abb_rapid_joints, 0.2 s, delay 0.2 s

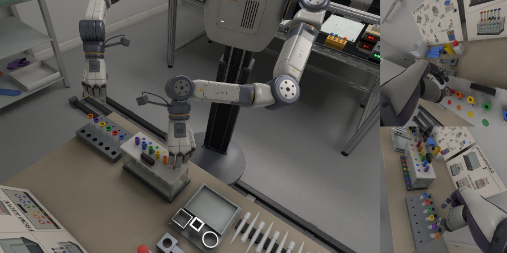R joints 42 74 -51 108 77 -49 -1, 518 -340 993, 0 0 -100, 86 51 0, 13, tips 15 27 124, 15 67 125, 7 44 74, -10 40 66, -21 39 60. L joints 60 1 -66 70 14 -96 86, 645 -15 964, 4 -1 -100, -86 -51 -3, 11, tips 16 -36 123, 24 -62 125, 7 -63 125, -10 -40 66, -21 -39 59. Torso joints 782. Camera 1085 157 1593, -68 -20 -71, -37 92 9
T_ROB_R: MoveAbsJ [42.3,74.4,-51.1,108.0,77.4,-49.4,-1.2], vmax, fine, tool0;
T_ROB_R: g_MoveTo 13.0;
T_ROB_R: Set_thumb [15.2,27.1,124.3];
T_ROB_R: Set_index [15.2,66.6,125.3];
T_ROB_R: Set_middle [6.5,43.5,73.9];
T_ROB_R: Set_ring [-10.0,40.1,66.2];
T_ROB_R: Set_little [-21.5,38.8,59.8];
T_ROB_L: MoveAbsJ [59.5,1.0,-65.8,70.3,14.3,-96.0,85.6], vmax, fine, tool0;
T_ROB_L: g_MoveTo 11.5;
T_ROB_L: Set_thumb [16.2,-35.9,123.1];
T_ROB_L: Set_index [24.2,-62.0,124.9];
T_ROB_L: Set_middle [6.7,-62.7,125.3];
T_ROB_L: Set_ring [-10.0,-40.3,66.0];
T_ROB_L: Set_little [-21.1,-39.2,59.1];
Set_torso [781.7];

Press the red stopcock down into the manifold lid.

T_ROB_R: MoveAbsJ [42.3,74.4,-51.0,108.0,77.5,-49.4,-1.2], vmax, fine, tool0;
T_ROB_R: g_MoveTo 13.2;
T_ROB_R: Set_thumb [14.9,26.8,124.3];
T_ROB_R: Set_index [14.7,66.6,125.5];
T_ROB_R: Set_middle [6.5,43.9,73.4];
T_ROB_R: Set_ring [-10.0,39.9,65.4];
T_ROB_R: Set_little [-21.2,38.8,59.8];
T_ROB_L: MoveAbsJ [60.4,0.8,-65.3,69.7,14.6,-96.4,84.6], vmax, fine, tool0;
T_ROB_L: g_MoveTo 22.4;
T_ROB_L: Set_thumb [13.5,-25.3,125.7];
T_ROB_L: Set_index [24.2,-62.4,125.0];
T_ROB_L: Set_middle [6.7,-62.0,125.2];
T_ROB_L: Set_little [-20.7,-39.2,59.3];
